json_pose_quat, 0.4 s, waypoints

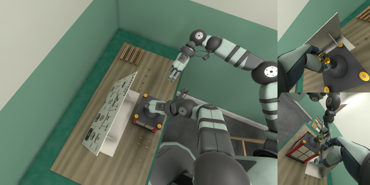R 556 -92 290, -11 29 -95, -34 89 31, 40, tips 12 13 104, 20 65 105, 5 65 105, -8 34 55. L 482 68 245, 9 -9 -99, -69 -72 0, 19, tips 13 -23 104, 20 -54 105, 5 -54 105, -8 -36 46. Base. Camera 388 274 880, 28 -27 -92, -53 -85 8
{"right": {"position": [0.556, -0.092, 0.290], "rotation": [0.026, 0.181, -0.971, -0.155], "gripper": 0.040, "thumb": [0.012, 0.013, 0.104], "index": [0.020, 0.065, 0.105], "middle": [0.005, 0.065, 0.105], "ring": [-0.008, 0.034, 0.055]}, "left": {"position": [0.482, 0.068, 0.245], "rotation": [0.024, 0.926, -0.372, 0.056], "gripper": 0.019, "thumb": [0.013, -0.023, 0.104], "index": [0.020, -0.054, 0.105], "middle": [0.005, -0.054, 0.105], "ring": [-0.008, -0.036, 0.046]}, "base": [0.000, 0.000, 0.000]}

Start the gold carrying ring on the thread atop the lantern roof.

{"right": {"gripper": 0.039, "ring": [-0.009, 0.034, 0.055]}, "left": {"position": [0.482, 0.068, 0.239], "rotation": [0.024, 0.926, -0.372, 0.057], "gripper": 0.004, "thumb": [0.014, -0.036, 0.100], "index": [0.018, -0.045, 0.102], "middle": [0.005, -0.047, 0.102], "ring": [-0.008, -0.035, 0.047]}}
